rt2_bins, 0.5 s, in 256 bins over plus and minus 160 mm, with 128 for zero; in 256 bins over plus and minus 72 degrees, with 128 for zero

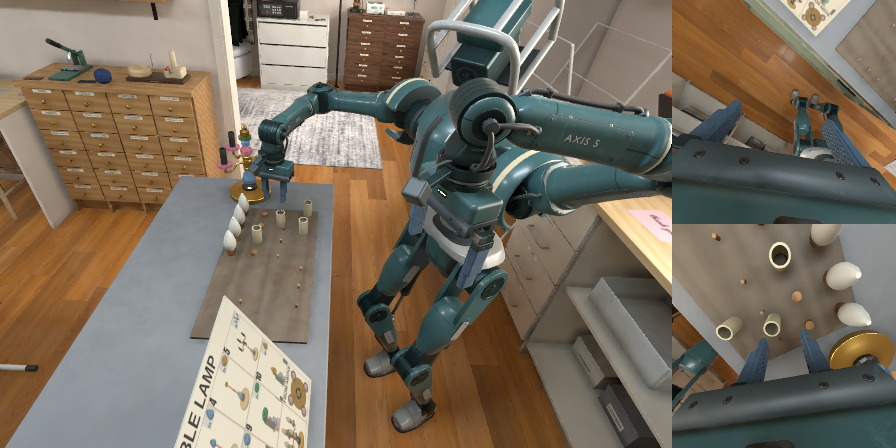R 445 -282 108, 2 1 -100, 77 -63 0, 43. L 370 348 402, 0 0 -100, 0 -100 0, 110. Base. Camera 688 653 763, -34 -71 -62, -92 40 5

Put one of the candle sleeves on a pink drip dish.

0 120 139 113 127 130 132 162 128 128 128 128 128 128 0 128 128 128
